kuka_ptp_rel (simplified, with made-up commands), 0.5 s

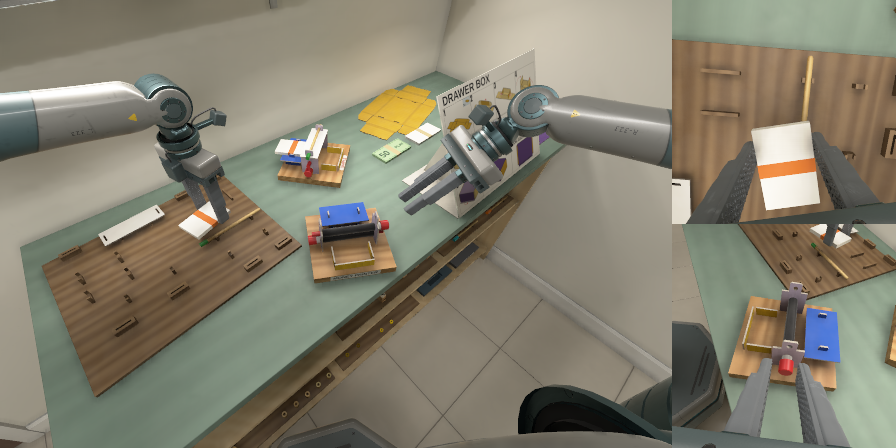R joints 84 73 -91 111 -56 56 119, 526 -275 129, 5 70 -71, 100 -7 0, 28. L joints 94 28 -103 89 -86 80 14, 659 140 74, 0 1 -100, -73 -69 -1, 61. Torso joints 655. Base. Camera 131 -20 577, 63 -16 -76, -24 -97 0

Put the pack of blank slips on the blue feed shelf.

R: PTP_REL {A1 -0.05, A2 -0.02, A3 -0.03, A4 0.03, A5 -0.07, A6 -0.08, A7 0.02}
L: PTP_REL {A1 2.09, A2 -13.01, A3 1.24, A4 -5.72, A5 3.40, A6 1.64, A7 23.14}
L: GRIP(57.3)
